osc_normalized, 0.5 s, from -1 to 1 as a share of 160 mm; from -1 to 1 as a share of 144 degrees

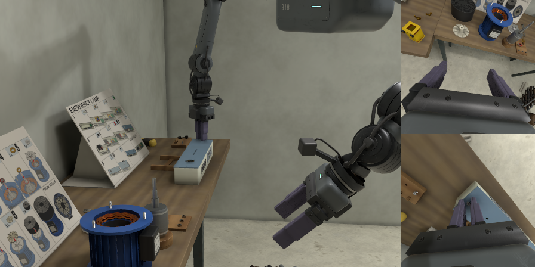R 96 -605 897, 0 0 -100, -35 94 0, 15. L 466 464 1012, 54 -48 -69, -58 -81 11, 94. Base. Camera 974 1170 1383, -43 -87 -23, -90 45 -2

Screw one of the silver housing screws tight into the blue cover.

[0.002, 0.004, -0.002, 0.000, 0.000, 0.447, 0.67, 0.000, 0.000, 0.000, 0.000, 0.000, 0.000, -1.00, 0.000, 0.000, 0.000]
